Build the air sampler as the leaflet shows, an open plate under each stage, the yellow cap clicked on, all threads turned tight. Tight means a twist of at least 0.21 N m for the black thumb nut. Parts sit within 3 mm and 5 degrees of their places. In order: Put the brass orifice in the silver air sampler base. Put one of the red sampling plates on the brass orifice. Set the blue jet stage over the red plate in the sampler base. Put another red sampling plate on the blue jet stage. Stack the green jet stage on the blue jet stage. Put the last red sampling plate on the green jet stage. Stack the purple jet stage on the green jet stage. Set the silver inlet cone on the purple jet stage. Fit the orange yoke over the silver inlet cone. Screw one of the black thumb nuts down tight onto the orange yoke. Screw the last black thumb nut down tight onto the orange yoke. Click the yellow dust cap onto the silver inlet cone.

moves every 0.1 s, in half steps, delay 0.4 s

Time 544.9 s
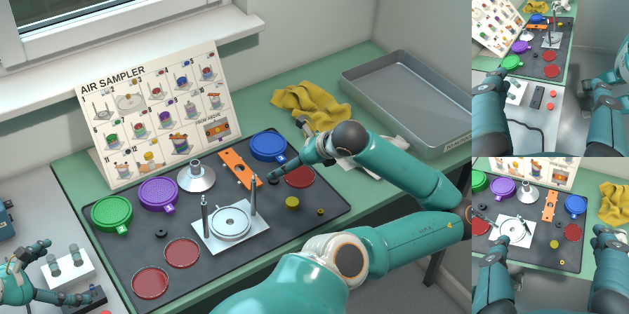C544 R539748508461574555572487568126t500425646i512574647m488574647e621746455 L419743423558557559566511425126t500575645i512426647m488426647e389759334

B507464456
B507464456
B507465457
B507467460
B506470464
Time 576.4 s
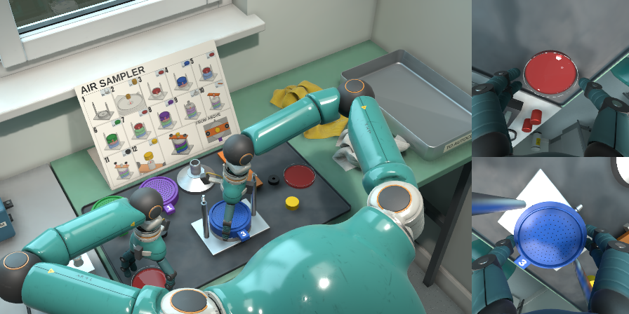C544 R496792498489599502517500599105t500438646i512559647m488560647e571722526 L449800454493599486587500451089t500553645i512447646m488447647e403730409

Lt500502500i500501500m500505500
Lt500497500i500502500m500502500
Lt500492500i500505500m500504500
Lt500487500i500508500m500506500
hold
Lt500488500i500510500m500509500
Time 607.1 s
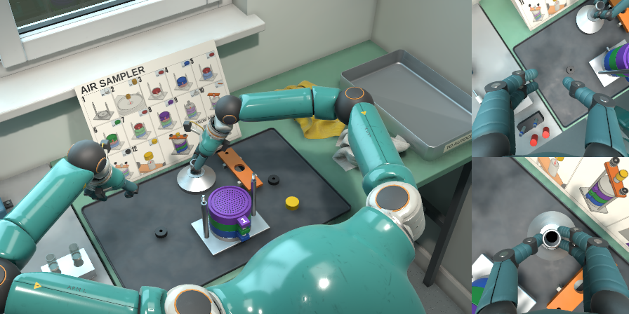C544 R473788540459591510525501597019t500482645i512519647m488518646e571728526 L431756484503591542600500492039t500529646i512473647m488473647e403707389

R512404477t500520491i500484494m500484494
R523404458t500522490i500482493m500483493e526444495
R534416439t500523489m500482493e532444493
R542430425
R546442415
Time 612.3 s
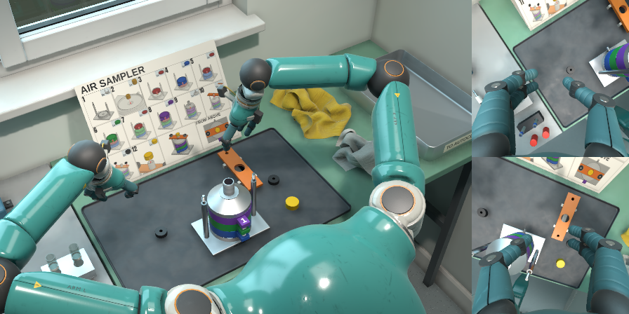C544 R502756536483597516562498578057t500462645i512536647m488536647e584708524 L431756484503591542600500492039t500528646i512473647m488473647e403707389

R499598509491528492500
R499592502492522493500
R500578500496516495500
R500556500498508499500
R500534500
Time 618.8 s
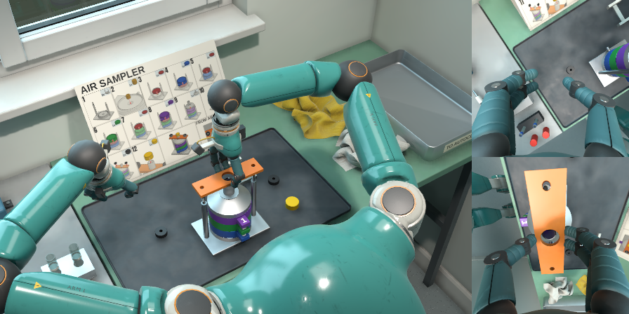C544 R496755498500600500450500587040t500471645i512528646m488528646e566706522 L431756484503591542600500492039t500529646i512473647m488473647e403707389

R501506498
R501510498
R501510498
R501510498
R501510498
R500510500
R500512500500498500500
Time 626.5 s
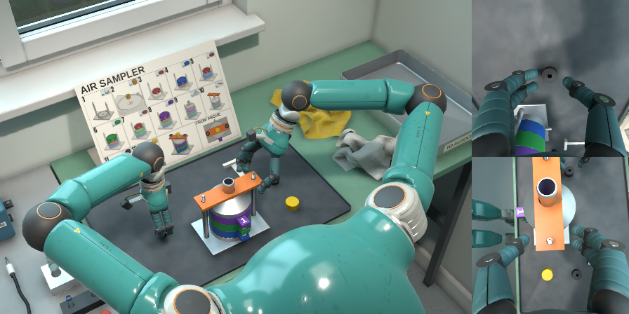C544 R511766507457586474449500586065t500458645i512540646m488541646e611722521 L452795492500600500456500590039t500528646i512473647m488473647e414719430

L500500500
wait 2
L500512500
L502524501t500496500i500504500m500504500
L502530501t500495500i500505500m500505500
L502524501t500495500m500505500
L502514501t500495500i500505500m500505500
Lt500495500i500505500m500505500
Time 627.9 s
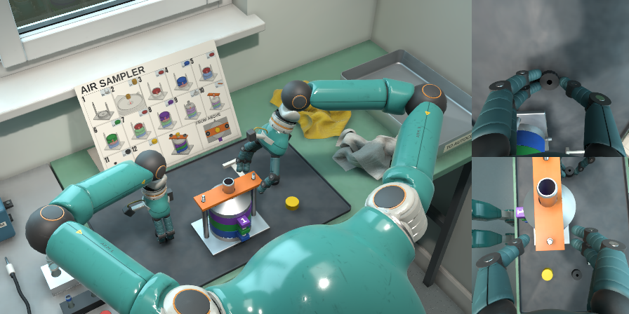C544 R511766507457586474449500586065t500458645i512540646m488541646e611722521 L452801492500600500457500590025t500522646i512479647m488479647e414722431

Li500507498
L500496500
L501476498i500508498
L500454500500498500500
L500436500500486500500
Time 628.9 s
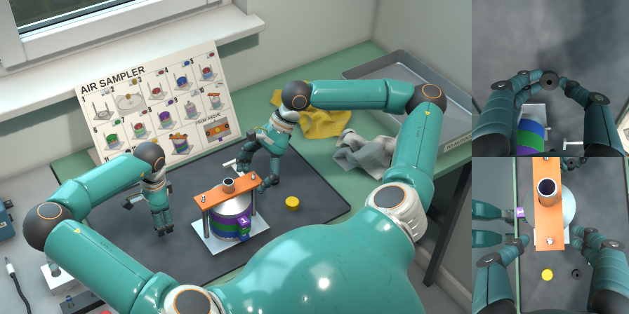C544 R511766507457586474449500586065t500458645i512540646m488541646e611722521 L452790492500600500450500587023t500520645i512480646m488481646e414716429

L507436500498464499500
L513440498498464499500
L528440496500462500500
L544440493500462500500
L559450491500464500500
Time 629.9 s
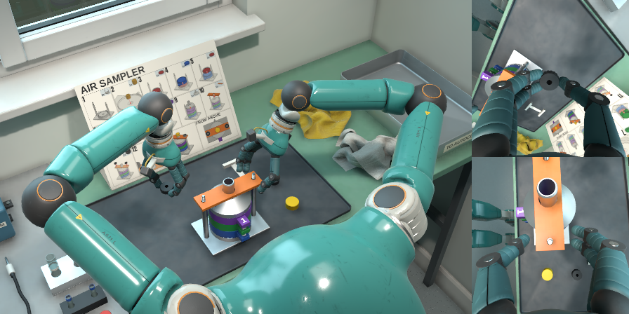C544 R511766507457586474449500586065t500458645i512540646m488541646e611722521 L463756490499600500406499535023t500520645i512480647m488481646e421697430

L531498495501482498500
L521506496
L511508497498498499500
L503508499
hold
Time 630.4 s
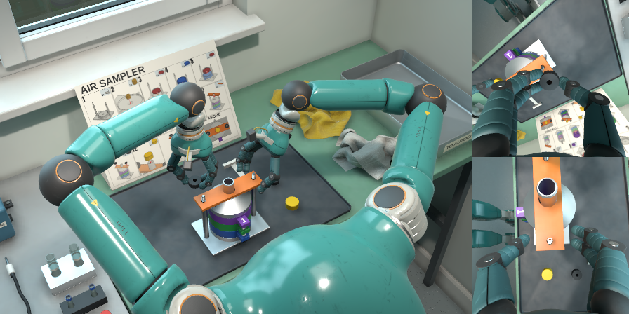C544 R511766507457586474449500586065t500458645i512540646m488541646e611722521 L478750488499600500400499506023t500520645i512480647m488481646e428690433

L499504502
hold
hold
hold
L500502500
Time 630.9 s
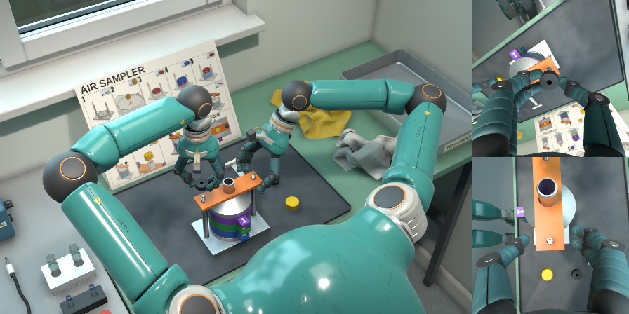C544 R511766507457586474449500586065t500458645i512540646m488541646e611722521 L481752488500600499400500504023t500520645i512480647m488481646e429691434

L500506500
L499510502
L501512503
L501512503502500501500
L500512500
L500512500
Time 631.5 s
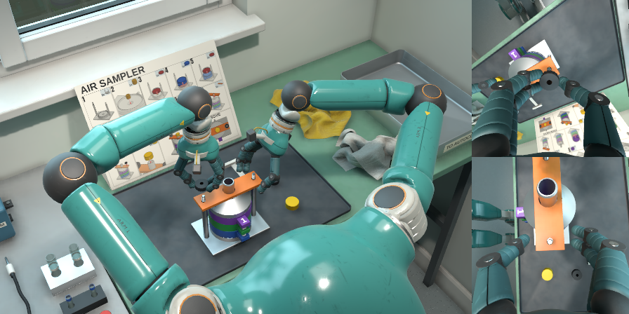C544 R511766507457586474449500586065t500458645i512540646m488541646e611722521 L480753488500600499400500504023t500520645i512480647m488481646e429692435

L500512500
L500512500
L500512500
L500512500
L500510500
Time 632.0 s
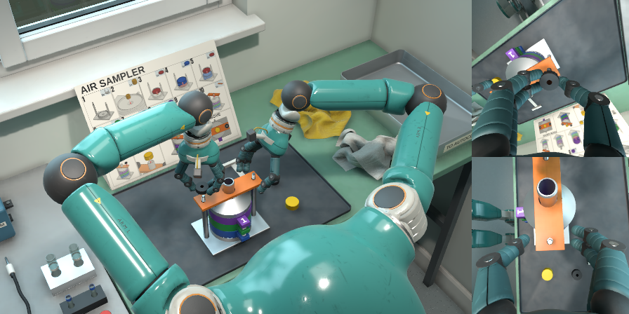C544 R511766507457586474449500586065t500458645i512540646m488541646e611722521 L481757488499600500400499504023t500520645i512480647m488481646e428693435

L500510500
L500512500
L500512500
L500514500
L500512500
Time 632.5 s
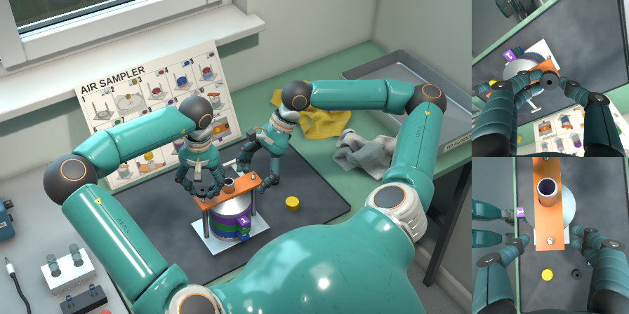C544 R511766507457586474449500586065t500458645i512540646m488541646e611722521 L481759488499600500400499504023t500520645i512480647m488481646e428694436

L498512499
L497510501
L497512501
L500500500
L498498499
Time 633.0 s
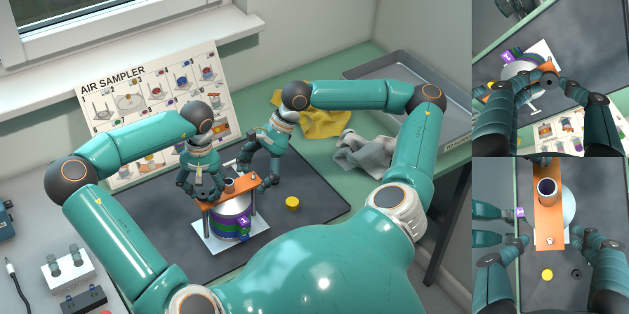C544 R511766507457586474449500586065t500458645i512540646m488541646e611722521 L481762488500600500400500504023t500520645i512480646m488480646e428696436

hold
hold
hold
hold
L497500501500544500500
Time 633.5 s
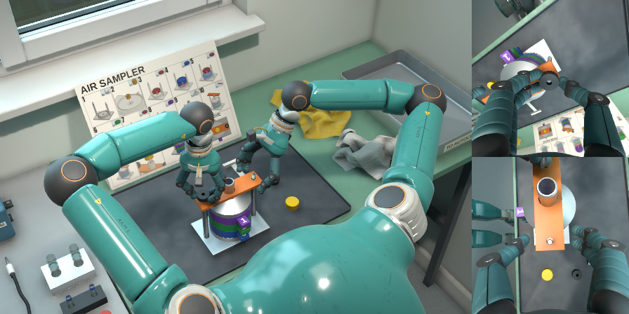C544 R511766507457586474449500586065t500458645i512540646m488541646e611722521 L481762488500600500400500504023t500520645i512480647m488480646e428696436

L497500501500590500500
L498500499499610502500
L498500499499616502500
L498500499499618502500e492518502
L497500498502618501500
L497500498502620501500
L497500498501620503500
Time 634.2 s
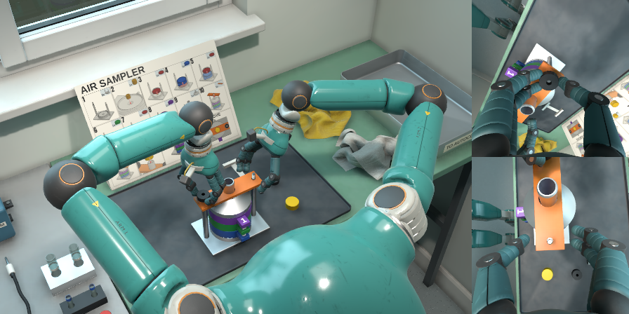C544 R511766507457586474449500586065t500458645i512540646m488541646e611722521 L481762488500600500428500570023t500520645i512480647m488480646e426701438

L497500498501618503500
L496500500499618502500e496514502
L494500499499618502500
L494500499501620503500
L496500500501620503500
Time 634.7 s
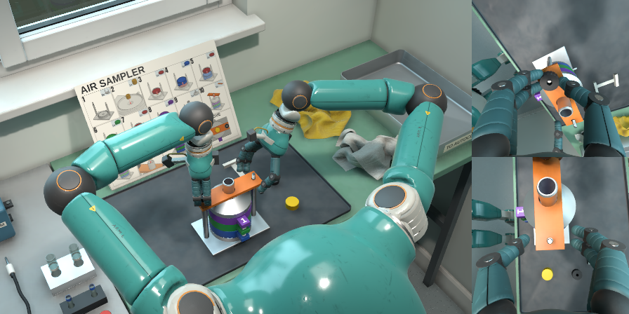C544 R511766507457586474449500586065t500458645i512540646m488541646e611722521 L481762488500600501518499598023t500521645i512481647m488481646e425706439

L496500500501618503500
L495500501500618500500
L495500501500618500500e498516503
L495500501501618503500
L495500501501620503500
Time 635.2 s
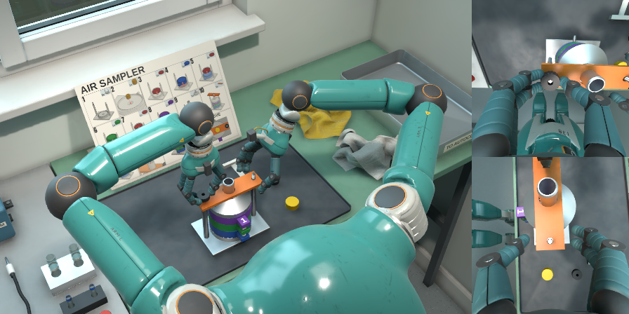C544 R511766507457586474449500586065t500458645i512540646m488541646e611722521 L481763488500600500595500530023t500522645i512482646m488482646e424711440

L495500501501620503500m500504499
L495500501500618500500e499510502
L496500502499618502500
L496500502501618503500
L497500501502618501500
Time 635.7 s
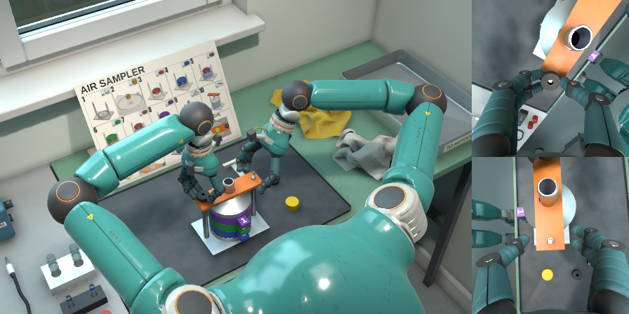C544 R511765507456586474449500586065t500458645i512540646m488541646e611722521 L481763488500600500563500422023t500522645i512482646m488482646e424716441

L497500501502618501500t500492498i500504498m500503499
L496500502500610500500t500498499i500502499m500501499
L496500502499594502500t500502500i500500499m500499500e500502500
L497500501502558501500t500503500i500499500m500499500
L500498500502522501500t500504500i500498500m500497500
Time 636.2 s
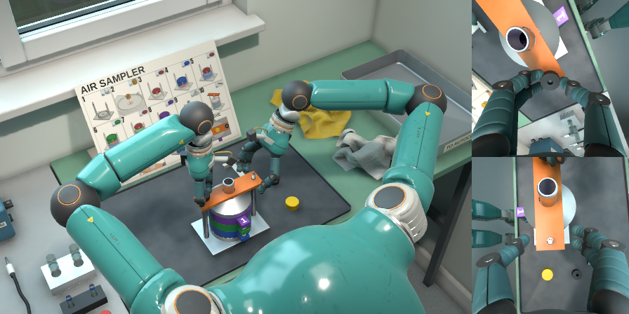C544 R511766507457586474449500586065t500458645i512540646m488541646e611722521 L481763488500600500471500404023t500521645i512481647m488482646e424719442

L500500500t500505500i500498500m500496500
Lt500503500i500498500m500496500
L500500500500492500500
R502502501 L500500500498456499500i500498500m500498500
R504502500t500504500i500496500m500496500 L500500500499414497500m500498500
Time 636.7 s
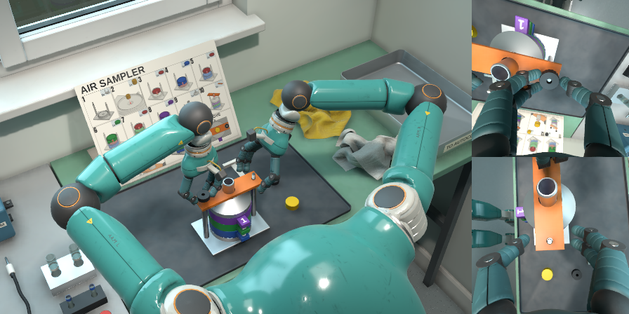C544 R511766507457586474449500586065t500458645i512540646m488541646e611722521 L481763488500600500425500434029t500524645i512478647m488479646e424719442

Rt500505500i500495500m500495500 L500500500501390498500
R500500500t500505500 L500500500500382500500
Rt500505500i500495500m500495500 L500500500500378500500
Rt500505500i500495500m500495500 L500500500500378500500
Rt500505500i500495500m500495500 L500500500501378498500e500482496
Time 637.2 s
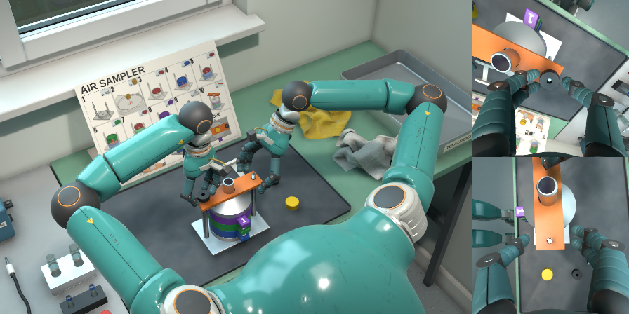C544 R512766507457586474449500586063t500459645i512539646m488539646e612722520 L481763488500600500458500409035t500527645i512475647m488475646e424718442

Rt500505500i500495500m500495500 L500500500499378497500
Rt500505500i500495500m500495500 L500500500499378497500
Rt500505500i500495500m500495500 L500500500500378500500
Rt500500501i500495500m500495500 L500500500500378500500e501476494
Rt500501500i500499500m500499500 L500500500501378498500
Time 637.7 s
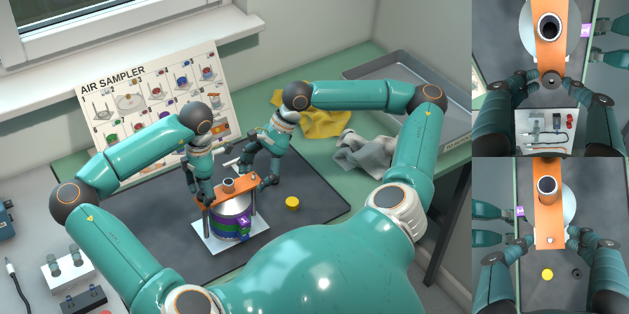C544 R511766507457586474449500586047t500467645i512532646m488532646e611722521 L481763488500600500571500430035t500527645i512475647m488475646e424715441

Rt500505498i500497499m500497499 L500500500501378498500
Rt500510497i500496499m500495499 L500500500498378499500
Rt500512497i500494498m500493498 L500500500498378499500
Rt500510498i500493499 L500500500500378500500
Rm500492498 L500500500501378498500e501476491
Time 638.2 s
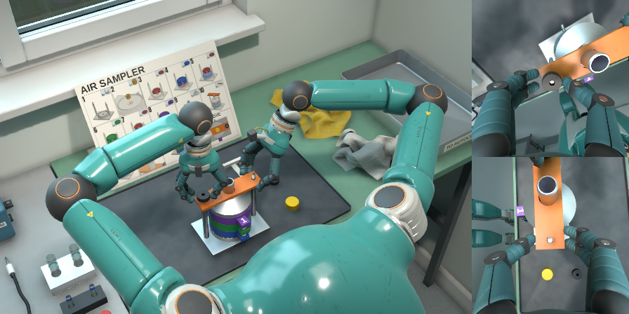C544 R512766507457586474449500586043t500468646i512528647m488529647e611722520 L481763488500600500597500523035t500527645i512475647m488475646e424710440

L500500500501378498500
L500500500500378500500
L500500500500378500500
L500500500499378497500
L500500500499378497500e507474492
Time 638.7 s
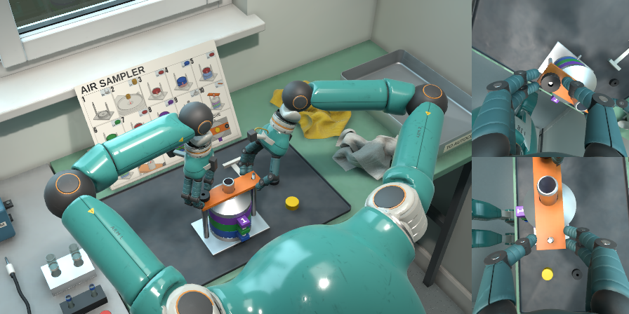C544 R511766507457586474449500586041t500471645i512528646m488529646e611722521 L481763488500600500522499598035t500527645i512475647m488475646e425705438

L499500502500376500500
L500500500500378500500t500496500i500505500m500504500
L500498500501390498500t500495500m500505500
L500500500501406498500i500505500
L500500500498442499500t500495500i500502500m500505500
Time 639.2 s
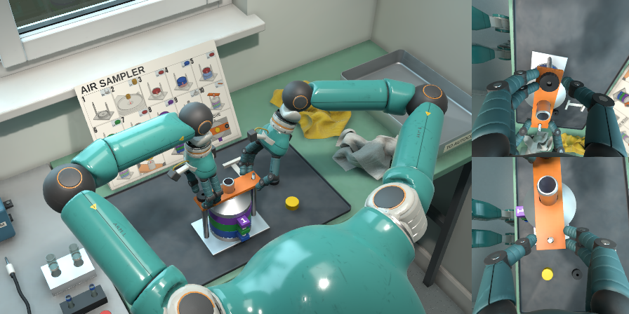C544 R511766507457586474449500586041t500471645i512528647m488529646e611723521 L481763488500600500415500553035t500527645i512475647m488475646e427699437

Lt500495500i500500499m500501500
Lt500499500i500501500
L499500502500500500500t500497499i500505499m500503499
L500500500500506500500t500494498i500508498m500507498
L500502500502544501500
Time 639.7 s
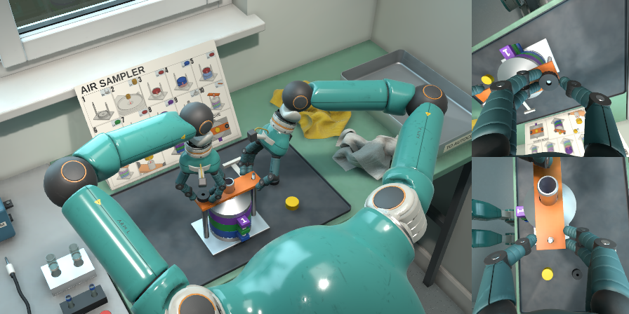C544 R512766507457586474449500586041t500471645i512528647m488529646e611723521 L481763488500600500401500489026t500522646i512479647m488478647e428696436

L500502500502586501500t500494498
L498500499500610500500m500504499e492516502
L498500499499618502500
L498500499499622502500m500505499
L498500499499624502500t500493497i500507498m500506498
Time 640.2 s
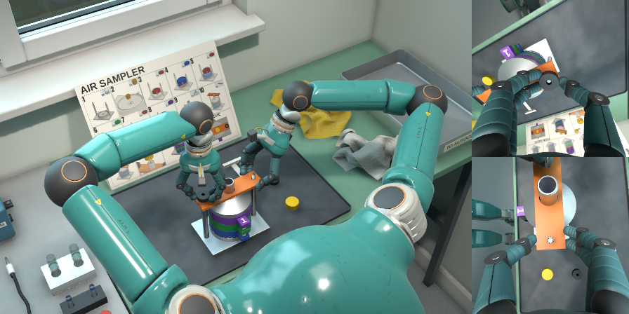C544 R512766507456586474449500586041t500471645i512528647m488529646e611723521 L481763488500600500402500520024t500521645i512479647m488480646e427698437

L498500499500622500500t500492497m500507498
L498500499502622501500t500491497
L498500499501622503500e495514501
L497500498501622503500
L497500498499622502500
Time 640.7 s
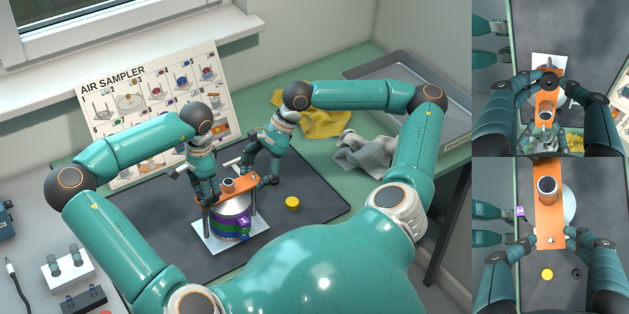C544 R512766507456586474449500586041t500471645i512528647m488529646e611722520 L481763488500600500474500596023t500521645i512481646m488480646e425704438

L497500498499622502500
L497500498501624503500
L496500500502622501500e496512500
L496500500499622502500
L496500500499622502500
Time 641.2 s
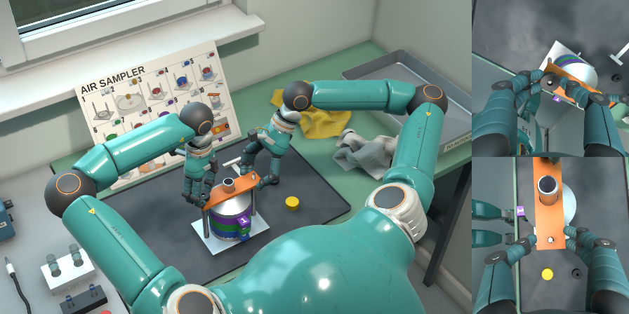C544 R512766507456586474449500586041t500471645i512528647m488529646e611722521 L481763488500600500567500574023t500521646i512482646m488481646e424709440

L496500500499622502500
L496500500502622501500
L496500500502622501500
L496500500501622503500i500503499m500504498e499510502
L495500501501622503500
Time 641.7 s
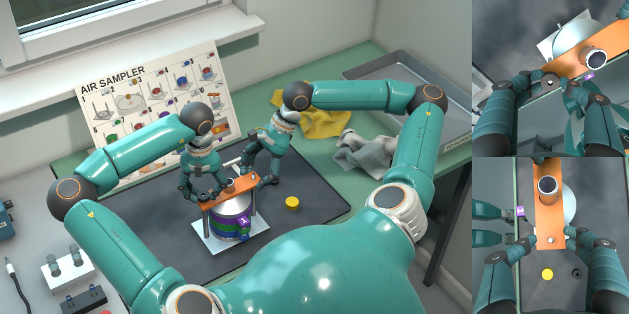C544 R512766507456586474449500586041t500471645i512528647m488529646e611722521 L481763488501600500596499471023t500522646i512482646m488481646e424714441

L495498501501622503500
L495500501499622502500
L495500501499620502500t500492497m500503499
L496498502502610501500t500498500i500502500m500501500
L496498502502594501500t500502500i500500499m500499500e500502500
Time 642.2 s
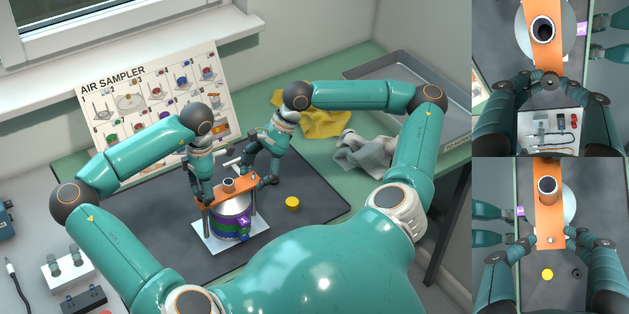C544 R512766507456586474449500586041t500471645i512528647m488529646e611722521 L481763488500600500504500400023t500521645i512481646m488481646e424718442

L496500502502558501500t500503500i500499500m500498500
L499500502500522500500t500504500i500498500m500497500
Lt500504500i500498500m500496500
hold
L500500500500492500500i500499499
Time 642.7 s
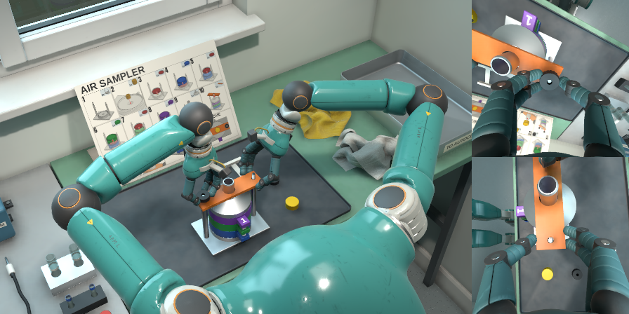C544 R512766507457586474449500586041t500471645i512528647m488529646e611722520 L481763488500600500427500431026t500522646i512479647m488480646e424720442

L500500500500456500500i500499500
L500500500500414500500i500498500m500499500
L500500500500390500500
L500500500500382500500
L500500500501378498500m500499500
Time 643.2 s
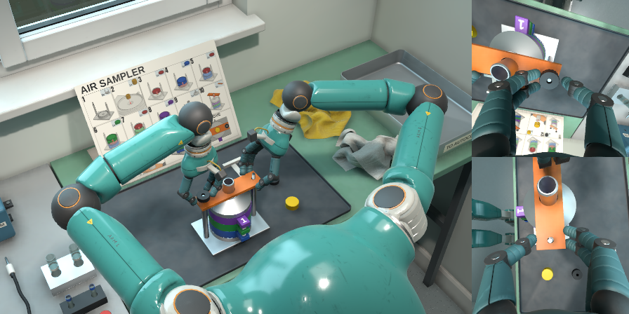C544 R511766507456586474449500586041t500471645i512528647m488529646e611722521 L481763488500600500429500430033t500526646i512477646m488476646e424720442

L500500500501378498500e499482495
L500500500499378497500
L500500500499378497500
L500500500500378500500
L500500500500378500500e500476493
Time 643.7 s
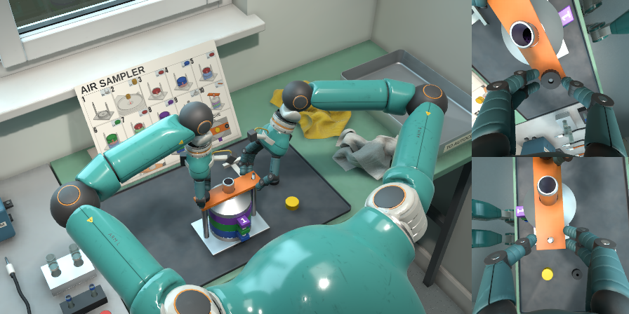C544 R511766507456586474449500586041t500471645i512528647m488529646e611722520 L481763488500600500523500403035t500526646i512475646m488475646e424717442

L500500500501378498500
L500500500501378498500
L500500500498378499500
L500500500498378499500
L500500500501378498500
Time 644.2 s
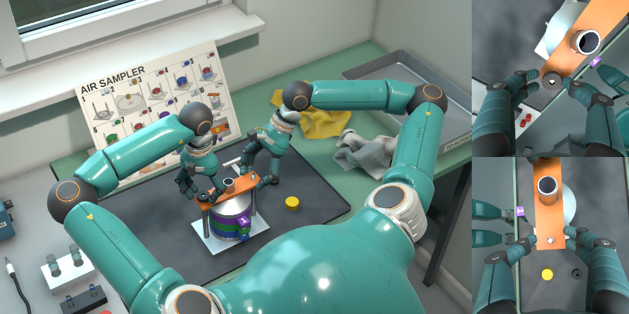C544 R512766507456586474449500586041t500471645i512528647m488529646e611722520 L481763488500600500598500479035t500527646i512475646m488475646e424712440

L500500500501378498500e503480495
L500500500500378500500
L500500500500378500500
L500502500499378497500e503480495
L500500500499378497500
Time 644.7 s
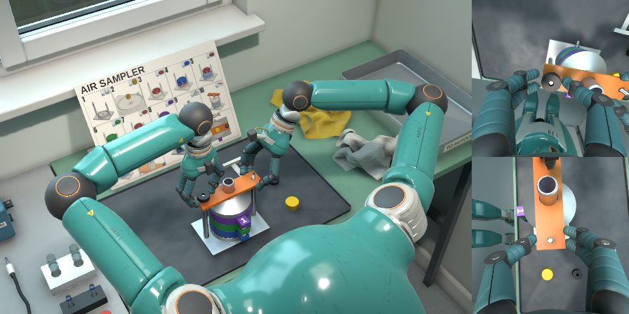C544 R512766507456586474449500586041t500471645i512528647m488529646e611722520 L481763488500600501562499579035t500527646i512475646m488475646e424708439

L500498500500378500500
L500498500500378500500
L500500500501378498500e505474491
L499500502501380498500t500496500i500504500m500504500
L500500500498390499500t500495500i500505500
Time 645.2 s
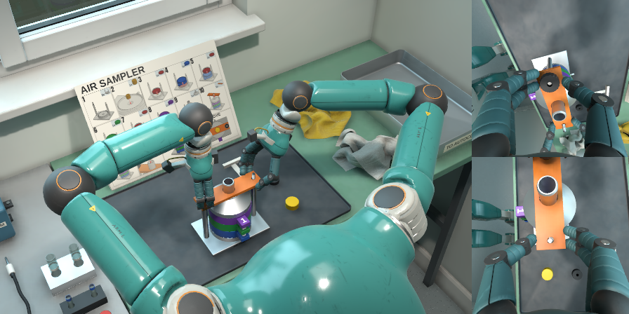C544 R511766507456586474449500586041t500471645i512528647m488529646e611722521 L481763488500600500456500590035t500527646i512475646m488475646e426702438

L500502500498406499500t500495500m500504500
L500500500500442500500t500495500i500505500m500504500
Lt500495500i500499500m500504500
Lt500499500i500501500m500501500
Lt500496498i500504499m500503499
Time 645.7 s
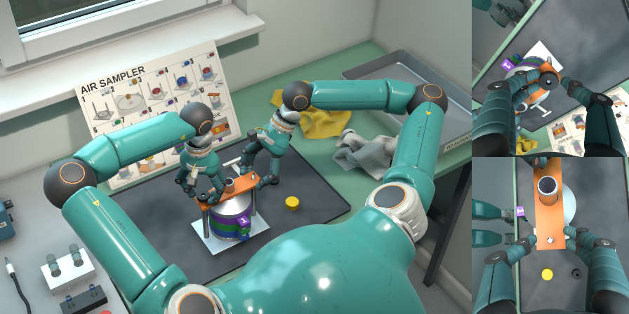C544 R511766507456586474449500586041t500471645i512528646m488529646e611722520 L481763488500600499400500506029t500523646i512478647m488477646e427697437

L499500502500508500500t500493497i500507498m500505498
L499500502500544500500
L500500500500584500500i500507498m500505499
R500502500 L500500500500610500500e495516504
L500500500502618501500
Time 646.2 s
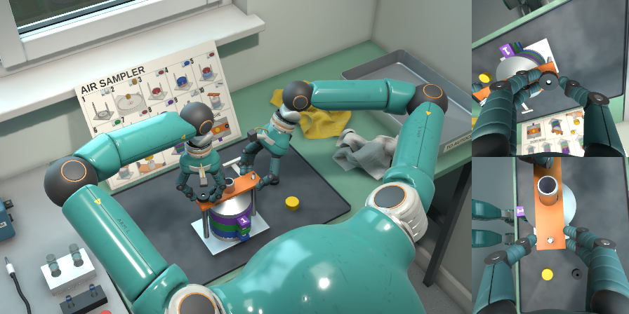C544 R511766507456586474449500586041t500471645i512528646m488529646e611722520 L481763488499600500401499489026t500521646i512478647m488478647e428696437

L498500499501622503500
L498500499499622502500
L498500499499622502500
L498500499499622502500t500492497i500507498m500507498
L499500497502624501500t500491497e495516501
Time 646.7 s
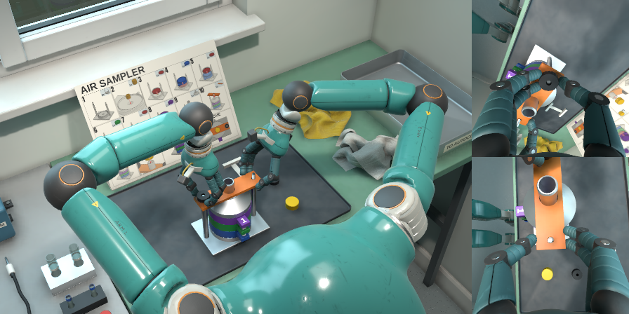C544 R512766507456586474449500586041t500471645i512528646m488529646e612722520 L481763488500600501426500568024t500520645i512479647m488479647e426701438

L499500497502622501500t500490497m500507498
L497500498499622502500
L497500498499622502500i500504499
L497500498501622503500
L497500498501622503500e498514503
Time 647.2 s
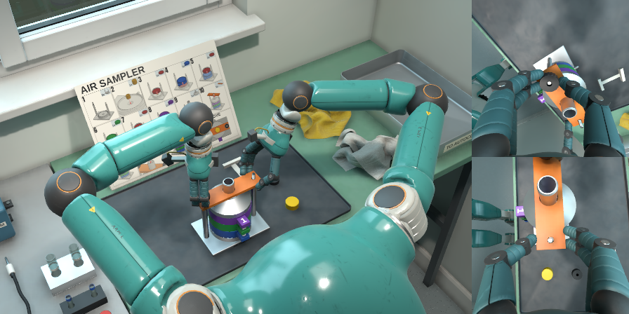C544 R512766507456586474449500586041t500471645i512528646m488529646e612722520 L481763488500600501529499596023t500521645i512482646m488480646e424707439

L497500498499622502500
L497500498499622502500
L494500499499622502500
L494500499501622503500e499512502
L494500499501622503500
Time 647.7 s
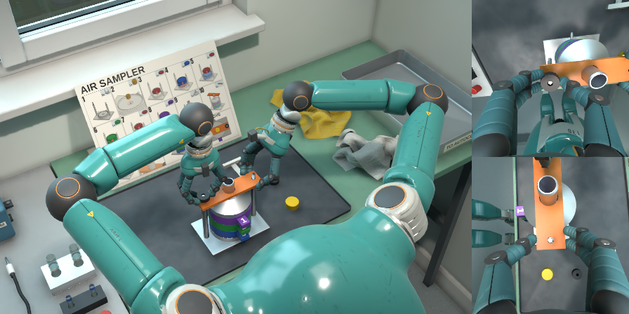C544 R512766507456586474449500586041t500471645i512528646m488529646e612722521 L481763488500600501599499516023t500522646i512482646m488481646e424712440

L494500499501622503500
L493500500499622502500
L495500501499622502500t500488496
L495500501501622503500e499508502
L495500501502620501500t500491497i500503499m500504499
